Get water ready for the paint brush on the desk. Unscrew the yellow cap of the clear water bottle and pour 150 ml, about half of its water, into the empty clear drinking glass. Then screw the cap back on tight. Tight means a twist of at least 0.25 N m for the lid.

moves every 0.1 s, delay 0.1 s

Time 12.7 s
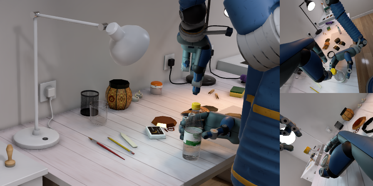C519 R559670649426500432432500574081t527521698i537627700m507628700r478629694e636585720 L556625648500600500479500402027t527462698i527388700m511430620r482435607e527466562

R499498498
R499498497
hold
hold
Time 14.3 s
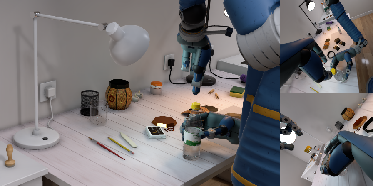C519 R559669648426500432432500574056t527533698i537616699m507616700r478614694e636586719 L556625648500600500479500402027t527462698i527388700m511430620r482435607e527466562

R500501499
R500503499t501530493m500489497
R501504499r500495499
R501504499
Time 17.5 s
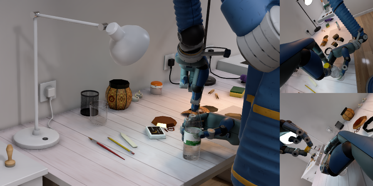C519 R558670648426499432432499574054t528535698i537615700m507614699r479613694e635587719 L556642646501600500481500402008t527450697i529400699m511430611r482435598e522478573

L501498498500476501500m500500495r500499496e544489520
L501498498500471501500m500500495r500499496
L500498498500471501500m500500495r500499496
L499497499500474501500e544494518
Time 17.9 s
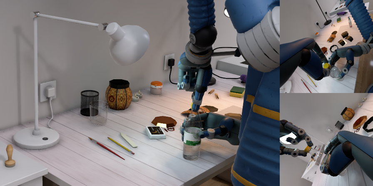C519 R558670648427499432432499573054t528535698i537615700m507615699r479613694e635587719 L556642646501600500511500401008t521449697i529400699m511430605r482433593e535474579

Rt495530493m500490498 L499498498499479501500t512470491i504529490m500498497r499498498e528498512
L498498498499483501500e516500508
L499498498499487501500t516469490e511501506
L500498498499489501500e508501505
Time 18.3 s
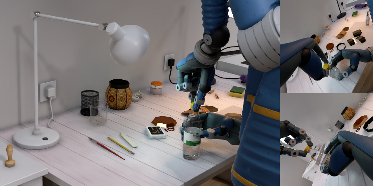C519 R558670648427499432432499573053t528535698i537615700m507615700r479613694e635586719 L556642646501600501536500407008t516450697i530402699m511428601r481431590e545473583

L500498498500492501500t518468490i503526490
L500498498500493500500e503502504
L500498498500494500500t519468490i503526491e500502503
L499498498499494500500e498502502
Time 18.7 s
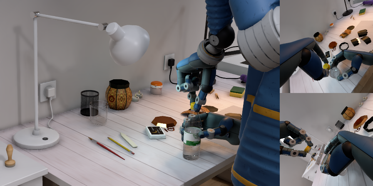C519 R558670648427499431431499573053t527535698i537615700m507615700r479614694e635586719 L556642646500600501544500410009t517450697i530402699m511428601r481431590e546474584

L499498499499495500500t519468490e497503502
L500498499500495500500e496503502
L501498499500496500500e494504502
L501498499500496500500t504468489e492505501
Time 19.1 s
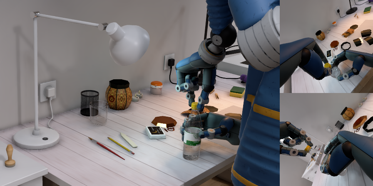C519 R559670648427499432432499573053t527535698i537615700m507615700r479613694e635586719 L556641646500600500550500413010t532450698i529400700m511428601r481431590e545474584

L501499499500497500500e490506501
L501499499500497500500e489506501
L501498499500497500500e488506500
Le488506500
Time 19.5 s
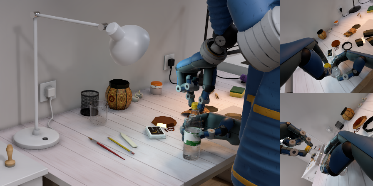C519 R559670648426499432432499574054t527535698i537615700m507615700r479613694e635587719 L556642646500600500553500415009t531450698i529400700m511428601r481431590e542476584

hold
Rt495529493r500494498
hold
Lt503469489i505528490
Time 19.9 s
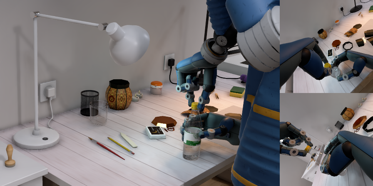C519 R559670648426499432432500574054t527535698i537614699m507615700r479613694e635587719 L556641646500600500554500416009t531450698i529400700m511428601r481431590e539477584

hold
L500498499500497500500e497503502
L500498499500487500500e494509506
L500498500501474500500t502469490e490517512
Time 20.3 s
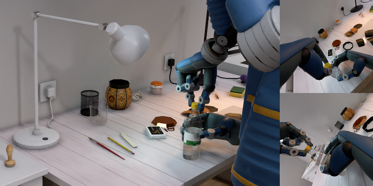C519 R559670648426499432432500574053t527535698i537614699m507615700r479613694e635587719 L556641646500600500556500417009t530450698i529400700m511428601r481431590e538477584

L500498501501461500500e488527519
L501498500500452500500e489534525
L501499498499448500500
L502498497499447500500
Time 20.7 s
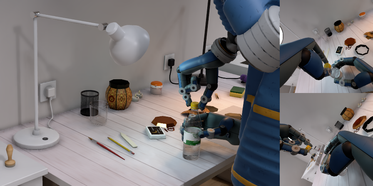C519 R558670648426499432432500574053t527535698i537615700m507615700r479613694e635587719 L555641647500600501589500455009t528450698i529400700m511428601r481431590e535485590

L502498498499447500500
L502498498499447499500
L501498499499447499500
L501498499499448499500
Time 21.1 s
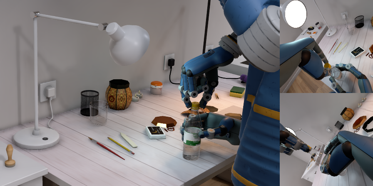C519 R558670648426499432432500574053t527535698i537615700m507615700r479613694e635587719 L556641646500600501598500521009t528450698i529400700m511428601r481431590e540494599

L501498499499453500500e478540513
Rt494529492m501490496r500495499 L501498499500460500500t503476493i503522493e463548508
L500498499500475499500t501492498i501508498
Lt500501500i500499500
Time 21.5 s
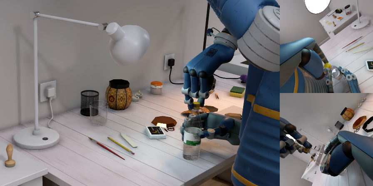C519 R558670648426499432432500574054t527535698i537614699m507614700r478613694e635587719 L556641646499600500570501571010t528450698i529400700m511428601r481431590e534506604

L500498498501497499500t501502500i500498500
Lt501503500i500497500
Lt501504500i500497500
L500499499t500507500i499493500m500502508r500503507
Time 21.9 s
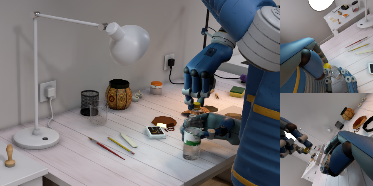C519 R559670648426499432432500574054t526534697i537614699m508614700r478613694e635587719 L556641646500600500566500575015t528453698i529396700m511428601r481431590e530510604

Lt499506500i499495500m500501509r500502508
Lt499503500i499497500m500500509r501501509
Li499500500m499500509r501501509
L500499498500502500500m499501508
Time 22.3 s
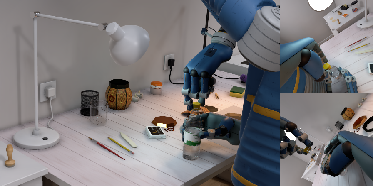C519 R558670648426499432432500574054t526534697i537614699m508614700r478613694e635587719 L556641646500600500566500575023t527459698i528391700m511429610r481434598e530510604

L500498499500512500500r500501505
L499498499500524500500m500500504r500501502
L499498499500539500500
L500499498500549500500
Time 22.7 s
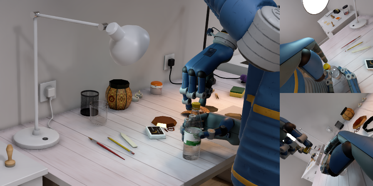C519 R559670648426499432432500574054t526534697i537614699m508614700r478613694e635587719 L556641647501600500579500561022t527459698i528391700m511431619r482435606e530509603

L500498498501555501500
L500498498501556501500
L499498498501556501500
L499498498500555500500
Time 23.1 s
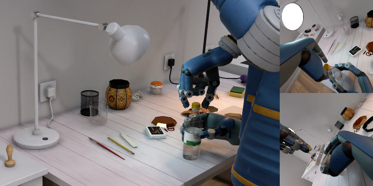C519 R559670648426499432432500574054t526534697i537614699m508614700r478613694e635587719 L556641647500600500600500496022t527459698i528391700m511431619r482436606e529501598

L500498498500556500500
L500497498501556500500
L500498498501556499500e456491456
L500498498501555499500
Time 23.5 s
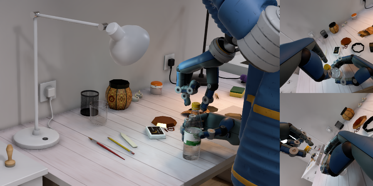C519 R558670648426499432432500574054t526534697i537614699m508614700r478613694e635587719 L556641647499600499572500431022t527459698i528391700m511431619r482436606e520493587

L500498498501555499500
L500498497501554499500e459501452
L499497497501549499500
L498497497501541499500
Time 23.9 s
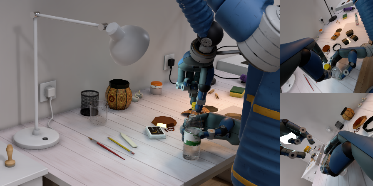C519 R558670648426499432432500574054t526534697i537614699m508614700r478613694e635587719 L556641647499600499510499400022t527459698i528391700m511431619r482436606e505490571

L498497498501525499500
L499498498501511499500
hold
hold
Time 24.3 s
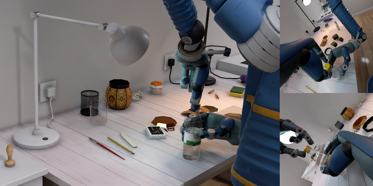C519 R558670648426499432432500574054t526534697i537614699m508614700r478613694e636587719 L556641647500600499479499402022t527459698i528391700m511431619r482436606e501489564

hold
hold
L500499499
L500500500
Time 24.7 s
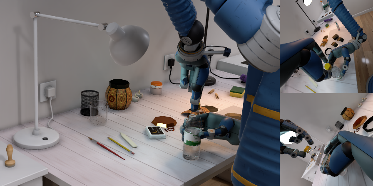C519 R558670648426499432432500574054t526534697i537614699m508614700r478613694e635587719 L556641647500600500479500402022t527459698i528391700m511431619r482436606e500490563

hold
hold
hold
L502498497t499497500i500503500
L502498495501500500500t500494499i501506499m500500499r500500499
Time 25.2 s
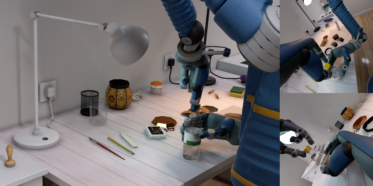C519 R558670648426499432432500574054t526534697i537614699m508614700r478613694e635587719 L556641647500600500479500402022t527459698i528391700m511431619r482436606e500490564

L502498496t500497500i500504500m500499500r500500501
L501498497t500491500i501510500r500500501
Lt500494499i500506499m500500499r500500499
Rt496530493i500484496m499490497 Lt502481495i503519494m500500495r500500496
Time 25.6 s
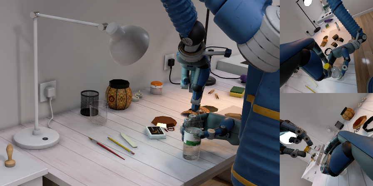C519 R558670648426499432432500574054t526534697i537614699m508614700r478613694e635587719 L556641646500600501479501402014t527454698i528396700m511430619r482436607e499491563

Lt503471491i505527490m500501495r500500495
Lt503470490i505528490m500501495r500500495
Lm500500495r500500495
L500498498500498500500i504528490m500500495r500500495
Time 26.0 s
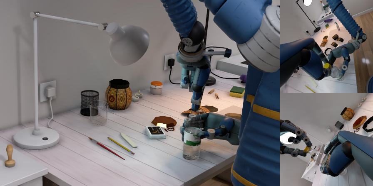C519 R558670648426499432432500574054t526534697i538614699m507614700r478613694e636587719 L556641646500600500479500402009t527450697i530400699m511431614r482436601e499491563

L501498499500488500500m500500495r500499495
L501498499500476500500m500500495r500499496e503504511
L501497499500462500500m500500495r500499496
L501498498500451500500m500500495r500499496
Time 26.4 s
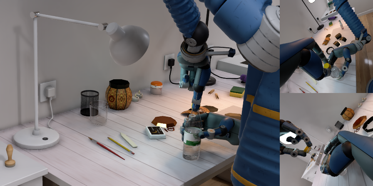C519 R558670648426499432432500574053t526534697i538614699m507614700r478613694e636587719 L556641646500600500493501400008t526450697i529400699m511430607r482435595e499491565

L501498498500445500500
L501498498499444501500m500498497r499498498
L501497498499444501500
L501497498498444501500t505471490r500498499e542511546
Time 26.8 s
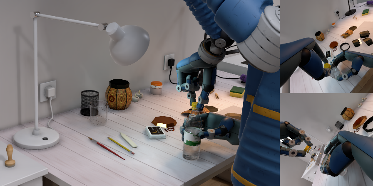C519 R558670648426499432432500574053t526534697i538614699m507614700r478613694e636587719 L556641646502600502555500417009t525450697i529400699m511430602r482433591e510493579

L501497498498444501500
L501497498498444501500
L501497498498444501500
L502497499499444500500
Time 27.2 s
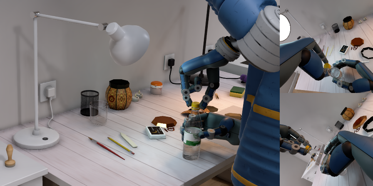C519 R558670648426499432432500574054t526534697i538614699m507614700r478613694e635587719 L556641646501600502597499474009t526450697i529400699m511428601r482431590e524498593

L502497499499444500500
L501497499499446499500
L501497499499451499500
L501497499499459499500
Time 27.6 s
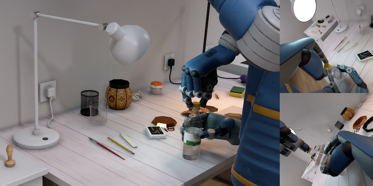C519 R558670648426499432432500574054t526534697i538614699m507614700r478613694e635587719 L557641646500600501590500544009t526450697i529400699m511428601r482431590e529506602

L501497498500474499500
L500496498
L500496498
hold
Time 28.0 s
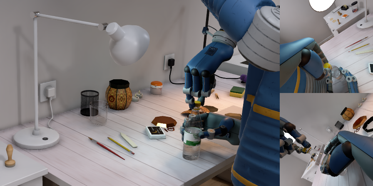C519 R558670648426499432432500574054t526534697i538614699m507614700r478613694e635587719 L557640646500600500566500575009t526450697i529400699m511428601r482431590e528511603

hold
hold
L500495499
L501489499
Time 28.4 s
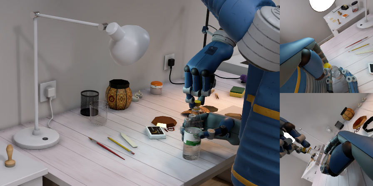C519 R558670648426499432432500574054t526534697i538614699m507614700r478613694e635587719 L557639646501600501567499575009t526450697i529400699m511428601r482431590e528511603

L502479500
L504470501
L507462504t505471490
L510457506
